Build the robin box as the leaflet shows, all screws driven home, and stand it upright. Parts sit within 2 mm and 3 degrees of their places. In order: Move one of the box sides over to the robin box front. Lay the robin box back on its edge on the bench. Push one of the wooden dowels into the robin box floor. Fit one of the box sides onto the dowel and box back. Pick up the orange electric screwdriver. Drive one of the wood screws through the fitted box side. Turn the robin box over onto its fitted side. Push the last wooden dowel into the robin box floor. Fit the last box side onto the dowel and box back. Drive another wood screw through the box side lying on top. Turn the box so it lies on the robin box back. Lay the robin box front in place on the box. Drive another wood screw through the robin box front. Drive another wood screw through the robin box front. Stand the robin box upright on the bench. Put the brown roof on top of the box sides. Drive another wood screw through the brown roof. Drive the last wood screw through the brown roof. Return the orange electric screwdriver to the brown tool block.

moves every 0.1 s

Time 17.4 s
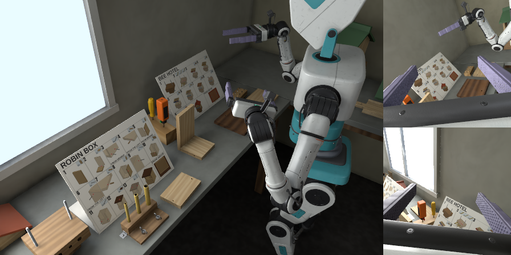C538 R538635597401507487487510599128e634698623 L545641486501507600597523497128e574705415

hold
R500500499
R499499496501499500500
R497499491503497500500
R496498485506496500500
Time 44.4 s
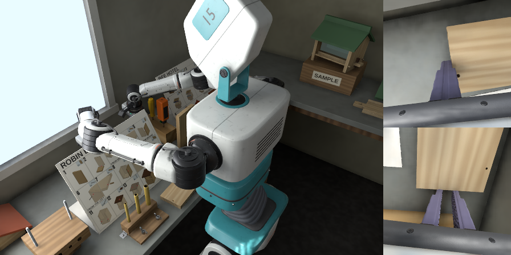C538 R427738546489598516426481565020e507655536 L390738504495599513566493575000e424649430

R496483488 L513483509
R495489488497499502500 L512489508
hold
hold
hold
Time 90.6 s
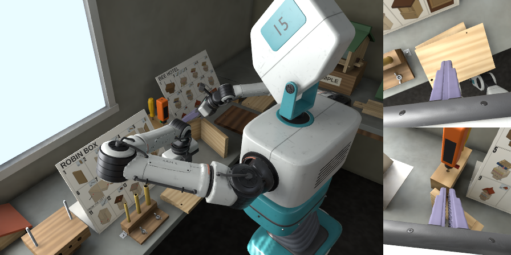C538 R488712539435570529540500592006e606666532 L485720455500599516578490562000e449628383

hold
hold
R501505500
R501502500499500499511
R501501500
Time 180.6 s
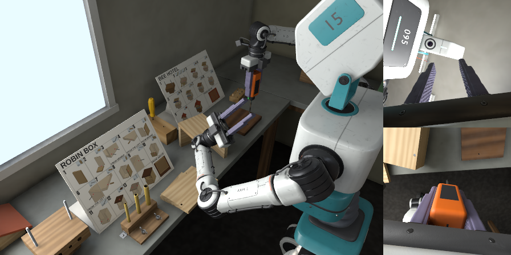C538 R560672529500600499578500563042e629624550 L545647466557420483466458584050e512693404

L502511507482514483500
L502513508482514482500e513518488
L500515509482514481500
L499517511483515481500
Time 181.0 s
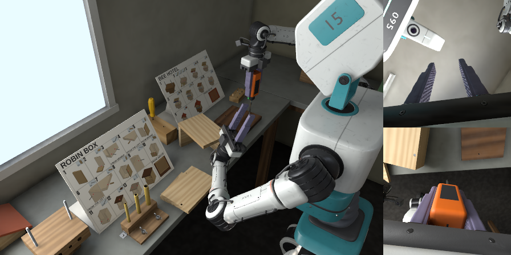C538 R560672529500600499578500563042e629624550 L546653470530404499480492598050e518702399

L499519512484515481500
L499520512484514481500
L498523513484514480500
L497525514485514479500
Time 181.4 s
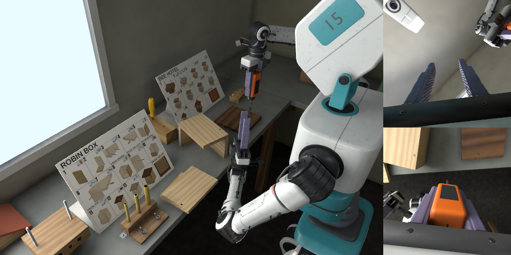C538 R560672529500600499578500563042e630624550 L545663476501402520505520598050e526709393

L498527515485513479500
L497529516485513479500
L496531516486513478500
L495533517487512477500e512507490
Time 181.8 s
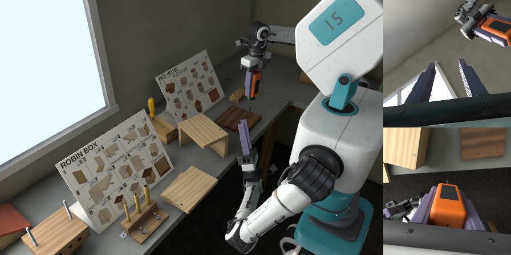C538 R560672529500600499578500563042e630624550 L543676484476413543533535588050e533715387

L495536518487512477500
L495538518487511476500
L495540518487510475500
L495541518487509475500
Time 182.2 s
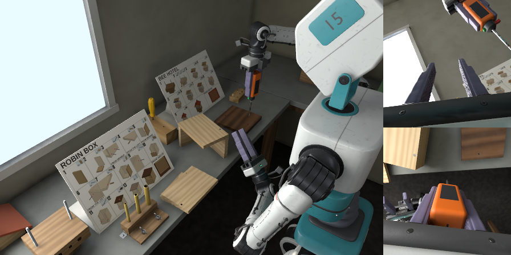C538 R560672529500600499578500563042e630624550 L541693492457437565560533573050e539718383

L494543519488508475500
L494545519488508474500e508503496
L493547519488507474500e507503497
L493549518488505474500e508503499
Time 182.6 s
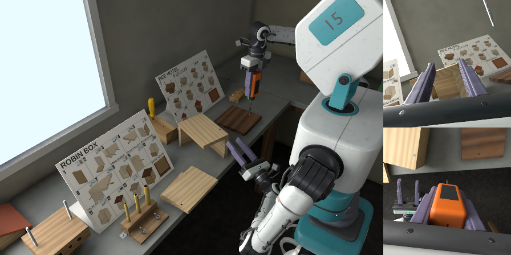C538 R560672529500600499578500563042e630624550 L538714500446470579578518560050e543719380

L494546517489504475500
L496541516491503478500
L496532511493502484500
L497522507494501489500
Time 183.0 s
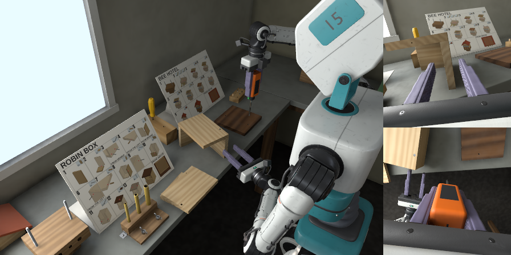C538 R560672529500600499578500563042e630624550 L537731506445497583583502555050e547721381

L499511503
hold
L500500500500500500500
hold
L498500501
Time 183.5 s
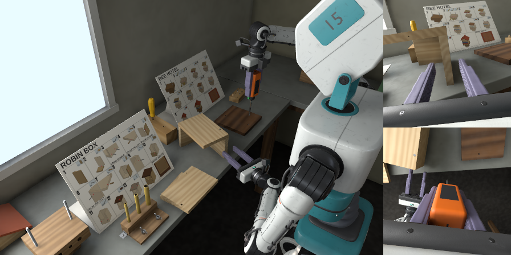C538 R560672529500600499578500563042e630624550 L537732507445500583583500555050e547721381

L493499508
L489499516
L485499522e494497520
L483500525e492496523
